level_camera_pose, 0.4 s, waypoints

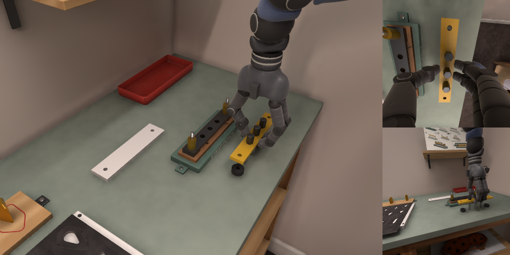R 167 474 579, 4 100 -2, 84 -4 -54, 26, tips 0 -24 175, 15 24 178, -15 24 177. Base. Camera 1403, 2 62 78, 100 -4 0
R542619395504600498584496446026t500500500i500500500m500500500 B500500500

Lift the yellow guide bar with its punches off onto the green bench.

R542628395504600498584495446011t500513495i500488496m500488496
